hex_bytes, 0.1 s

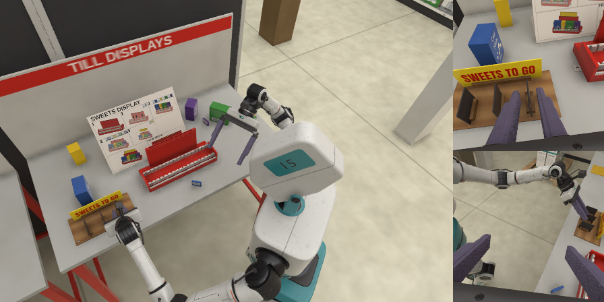R 39 919 705, -43 63 -65, -82 3 58, 128. L -387 1156 572, -40 65 65, 84 -2 54, 28. Base. Camera 2108, 4 79 61, 100 -5 0

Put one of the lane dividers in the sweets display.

8008008008008008000007F0801833809804804C88800800800
